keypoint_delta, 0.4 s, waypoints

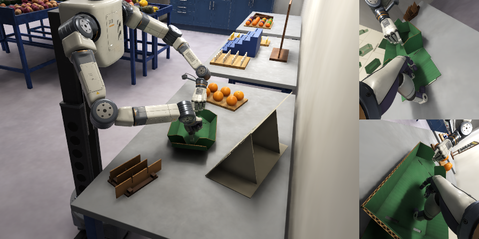R 89 761 1160, 22 97 0, 15 -3 99, 40, tips 10 10 119, 14 88 122, 6 44 74, -10 40 66, -22 39 60. L 114 774 1423, 0 100 -7, 22 7 97, 33, tips 17 -13 108, 16 -79 107, 6 -44 74, -10 -40 67, -22 -39 60. Base. Camera 1624, 2 50 87, 100 -4 0

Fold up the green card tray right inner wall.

R502515501494499490495502499t501500500i502502501m500500500r500500500l500500500 L508502525482498430485473444t499496499i500500500m500500499r500500500l500500500 B500500500
